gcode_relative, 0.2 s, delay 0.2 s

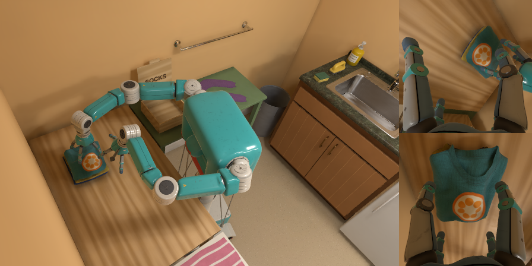R 618 -202 140, 6 3 -100, -86 51 -4, 126, tips 0 -73 123, 73 0 123, 0 73 123, -73 0 123. L 495 -86 212, 31 -23 -92, 95 11 29, 126, tips 0 73 123, 94 0 110, 0 -73 123, -96 0 108. Base. Camera 586 755 1374, -35 -56 -76, -92 38 14

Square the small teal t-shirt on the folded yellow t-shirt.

T1 G91 G1 X0.4 Y-25.3 Z19.2 A-0.2 B-1.4 C0.8 S126.1
